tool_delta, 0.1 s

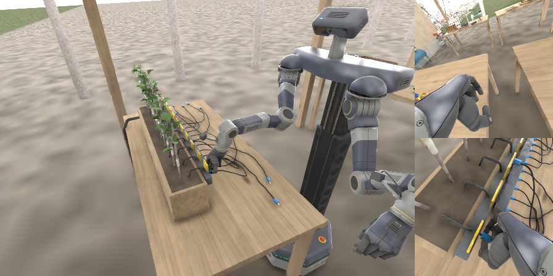R -15 704 766, -11 80 -58, -38 51 77, 2, tips 15 36 105, 18 62 108, 6 45 63, -11 43 56, -22 42 51. L 410 632 373, -20 96 21, 73 0 68, 15, tips 17 -26 107, 17 -68 107, 6 -44 74, -10 -40 66, -22 -39 60. Base. Camera 854, -3 55 84, 100 5 0

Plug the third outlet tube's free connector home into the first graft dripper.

R494500499501499504504t500495500i499503499m500499501r500500500l500500500 L500499500500500500499i500500500m500500500r500500500l500500500 B500500500
